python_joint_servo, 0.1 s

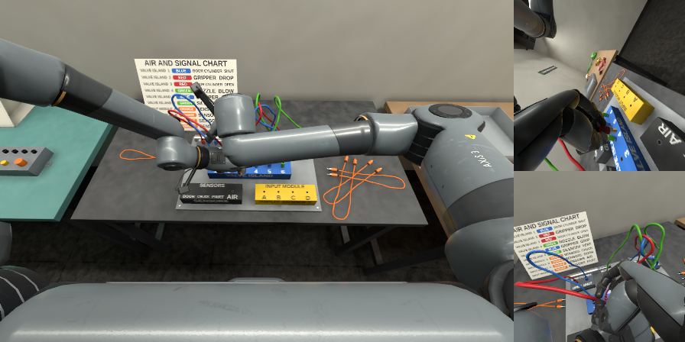R joints 69 35 -79 116 38 -75 150, 515 125 279, 6 65 -76, 80 -48 -35, 0, tips 18 35 108, 24 52 109, 6 45 63, -14 43 56. L joints 102 52 -138 102 -110 -26 173, 487 63 159, 42 -24 -87, 7 97 -23, 8, tips 15 -33 123, 25 -59 125, 6 -55 124, -13 -50 121. Torso joints 773. Base. Head 0 57. Camera 120 0 714, 54 0 -84, 0 -100 0
right.servo_j([1.211, 0.617, -1.380, 2.032, 0.663, -1.316, 2.612])
right.gripper.move(0.000)
right.move_thumb(0.018, 0.035, 0.108)
right.move_index(0.024, 0.052, 0.109)
right.move_middle(0.006, 0.045, 0.063)
right.move_ring(-0.014, 0.043, 0.056)
left.servo_j([1.779, 0.908, -2.415, 1.775, -1.924, -0.460, 3.018])
left.gripper.move(0.008)
left.move_thumb(0.015, -0.033, 0.123)
left.move_index(0.025, -0.059, 0.125)
left.move_middle(0.006, -0.055, 0.124)
left.move_ring(-0.013, -0.050, 0.121)
torso.move(0.773)
base.move(0.000, 0.000, 0.000)
head.move(-0.001, 0.999)

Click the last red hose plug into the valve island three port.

right.move_thumb(0.019, 0.043, 0.104)
right.move_index(0.023, 0.045, 0.106)
right.move_ring(-0.013, 0.042, 0.057)
left.servo_j([1.778, 0.908, -2.415, 1.775, -1.923, -0.459, 3.017])
left.gripper.move(0.010)
left.move_index(0.025, -0.061, 0.125)
left.move_middle(0.006, -0.057, 0.124)
left.move_ring(-0.013, -0.054, 0.121)
